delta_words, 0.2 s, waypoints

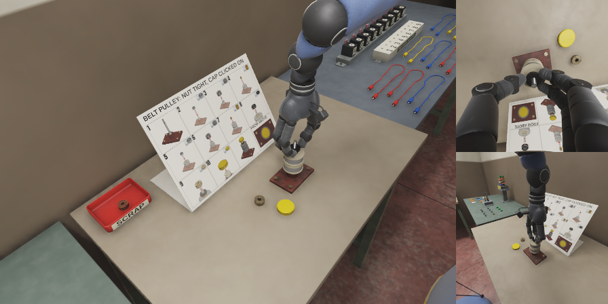R 147 617 690, -1 100 0, -86 0 -51, 23, tips 0 -23 177, 15 22 177, -15 23 178. Base. Camera 743, -5 67 74, 100 7 0

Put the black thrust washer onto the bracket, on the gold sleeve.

R down 1 tipaway 0 open 3t500498500i500502500m500502500 B500500500
